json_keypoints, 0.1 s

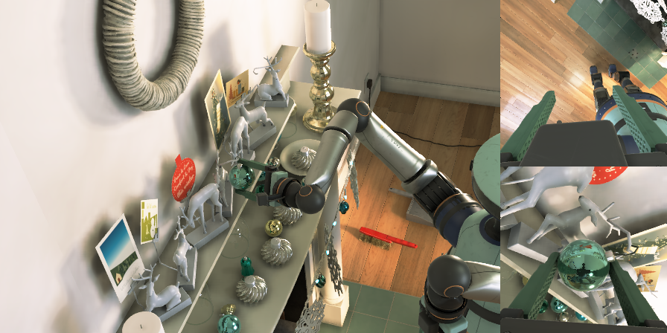R 494 -435 1379, 40 -88 -23, -36 -39 85, 66. L 382 232 1442, 0 0 -100, 0 -100 0, 80. Camera 862 775 2608, -22 -69 -69, -91 41 -11
{"right": {"points": [445.7, -328.7, 1406.9, 509.6, -418.3, 1342.6, 478.7, -451.5, 1415.6]}, "left": {"points": [381.7, 232.2, 1561.7, 381.7, 182.1, 1441.8, 381.7, 282.1, 1441.7]}}

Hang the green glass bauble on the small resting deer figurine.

{"right": {"points": [443.0, -326.3, 1415.9, 504.4, -414.4, 1347.9, 476.6, -448.9, 1419.3]}, "left": {"points": [381.6, 232.2, 1561.8, 381.7, 182.2, 1441.8, 381.7, 282.2, 1441.8]}}
